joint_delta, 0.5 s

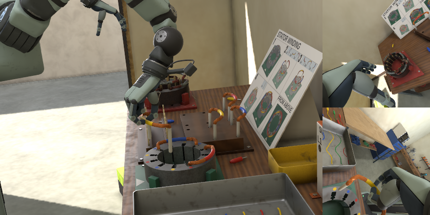R joints 141 37 -3 108 66 -42 107, 286 -456 180, 0 2 -100, -98 -21 0, 0, tips 15 29 90, 16 44 91, 6 38 52, -9 36 47. L joints 168 -12 -20 139 -23 4 -7, 424 233 298, 1 0 -100, -100 0 -1, 81, tips 13 10 103, 18 -89 104, 3 -89 105, -11 -90 102. Torso joints 782. Base. Camera -48 -1507 574, 32 89 -31, 92 -37 -10

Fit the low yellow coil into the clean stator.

R479511507497488518517500t502515491i503486489m500499501r500500500 L500500500501500500500500 B500500500
